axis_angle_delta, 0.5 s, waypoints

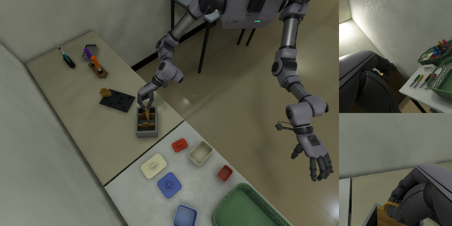R 489 -549 217, 53 -6 -85, 3 -100 9, 1, tips 15 38 124, 21 55 125, 5 53 126, -12 42 56, -28 39 51. L 816 116 269, 55 11 -83, -82 -12 -56, 96, tips 15 12 123, 26 -105 124, 5 -106 125, -16 -106 122, -40 -102 103. Base. Camera 952 -423 996, -48 0 -88, 2 100 -1

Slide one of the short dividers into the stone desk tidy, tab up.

right position: 0.1 0.2 -5.5; rotation: -0.79 0.26 0.55 1.8; gripper: 0.0; thumb: 0.1 1.4 -0.5; index: -0.1 -0.6 -0.2; middle: 0.0 -0.7 -0.3; ring: 0.0 -0.1 0.0; little: 0.0 0.0 0.1
left position: 0.0 0.1 0.0
base: 0.0 0.0 0.0
